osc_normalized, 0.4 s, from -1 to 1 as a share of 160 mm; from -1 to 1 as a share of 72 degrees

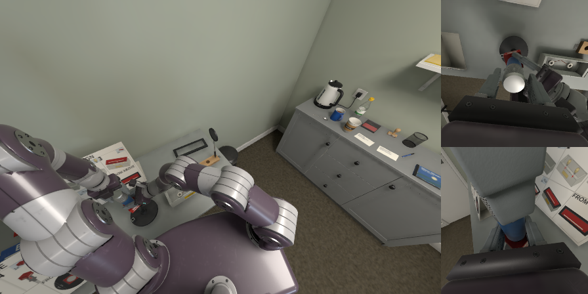R 354 354 197, 0 90 -44, 100 0 -1, 43. L 356 351 284, 1 -1 -100, 30 -96 1, 57. Base. Camera 15 -17 924, 59 -16 -79, -27 -96 0

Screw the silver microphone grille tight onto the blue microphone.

[0.000, 0.000, 0.000, 0.000, 0.000, 0.000, 0.29, -0.002, -0.002, 0.000, 0.003, 0.000, 0.001, 0.87, 0.000, 0.000, 0.000]
